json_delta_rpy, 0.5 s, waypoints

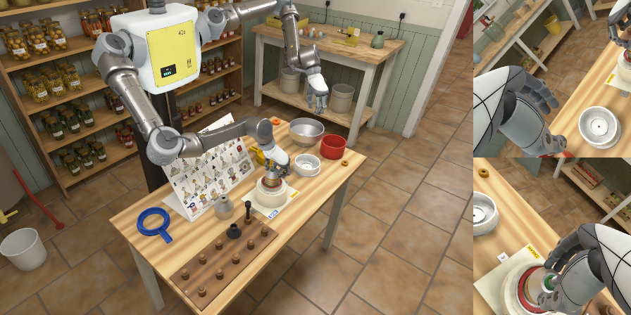R 581 94 144, -27 5 -96, 91 35 -23, 39, tips 14 22 134, 26 74 135, 7 79 136, -11 45 64. L 542 408 282, 0 0 -100, -91 41 0, 42, tips 14 -21 134, 26 -80 135, 7 -80 135, -11 -44 71. Base. Camera 1123 -688 971, -54 56 -63, 72 69 -1

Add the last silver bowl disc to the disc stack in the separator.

{"right": {"position": {"x": 0.4, "y": 0.4, "z": -4.4}, "rotation": {"roll": 0.1, "pitch": -0.1, "yaw": 0.0}, "grip": 0.41, "thumb": {"thumb_x": -0.2, "thumb_y": -2.2, "thumb_z": 0.2}, "index": {"index_x": 0.1, "index_y": 2.4, "index_z": 0.1}, "middle": {"middle_x": 0.0, "middle_y": 2.7, "middle_z": 0.1}, "ring": {"ring_x": 0.0, "ring_y": 0.1, "ring_z": 0.0}}, "left": {"position": {"x": 0.0, "y": -0.2, "z": 0.1}, "thumb": {"thumb_x": 0.0, "thumb_y": -0.1, "thumb_z": 0.0}, "index": {"index_x": 0.0, "index_y": 0.3, "index_z": 0.0}, "middle": {"middle_x": 0.0, "middle_y": -0.1, "middle_z": 0.0}, "ring": {"ring_x": 0.0, "ring_y": -0.3, "ring_z": -0.7}}, "base": {"forward": 0.1, "left": 0.0, "turn_left": 0.0}}
